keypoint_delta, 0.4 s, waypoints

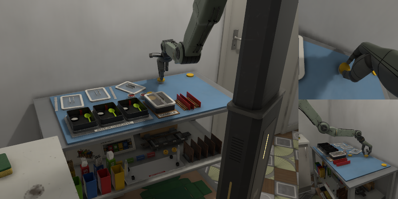R 79 718 1762, 0 100 0, -9 0 100, 15, tips 20 32 148, 21 80 149, 8 52 89, -13 48 79. Base. Camera 1599, 0 45 89, 100 -1 0

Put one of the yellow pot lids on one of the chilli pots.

R500504500500500496500500505t500497501i500503500m500500501r500500501
